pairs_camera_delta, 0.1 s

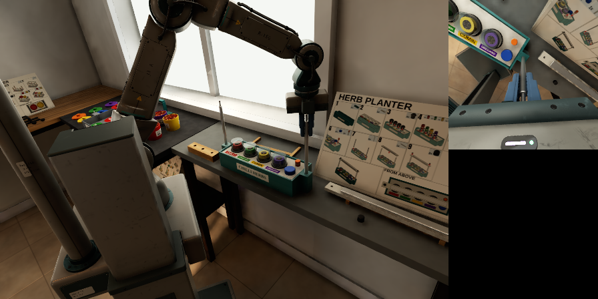R 245 -54 828, 15 85 50, 98 -6 -18, 11. Base. Camera 624, -14 -86 -50

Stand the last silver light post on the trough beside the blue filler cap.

position x=+2 y=+12 z=+7 grip=-11 | base forward=+0 left=+0 turn_left=+0.0
